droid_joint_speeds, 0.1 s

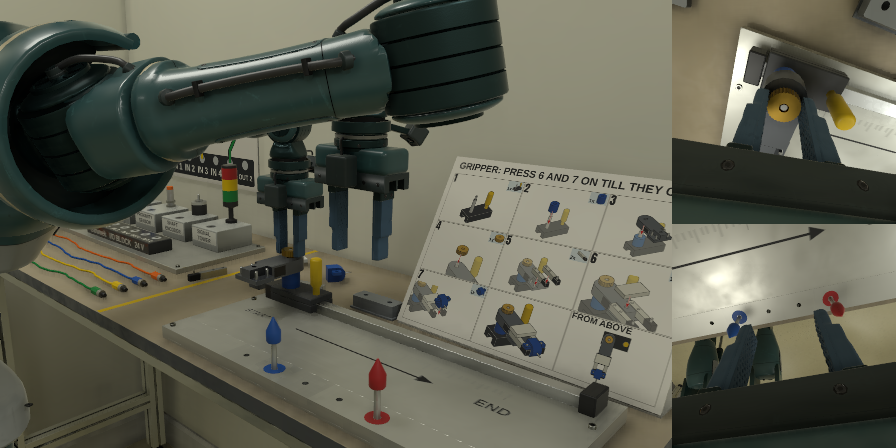R joints 117 67 -111 125 -78 88 55, 358 -268 181, -1 0 -100, 3 -100 0, 55. L joints 87 13 -92 80 88 -87 -107, 491 11 96, 0 0 -100, 10 -99 0, 29. Torso joints 405. Base. Camera -199 -776 388, 69 68 -23, 70 -71 0

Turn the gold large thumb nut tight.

[0.01, -0.01, 0.01, -0.01, 0.02, 0.01, -0.01, 0.50, 0.01, 0.00, 0.00, -0.01, 0.01, -0.01, -0.01, 1.00, -0.006, 0.000, 0.000, 0.00]
